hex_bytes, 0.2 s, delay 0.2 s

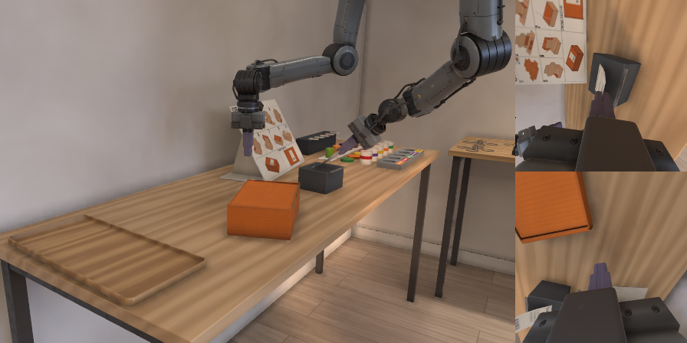R -25 253 1259, 0 100 0, -98 0 18, 0. L 280 259 1340, -59 67 45, 53 74 -41, 0. Base. Camera 402, 0 24 97, 100 -2 0

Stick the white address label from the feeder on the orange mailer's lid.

800800800800800800FFF7FF797765800800800FFF800800800
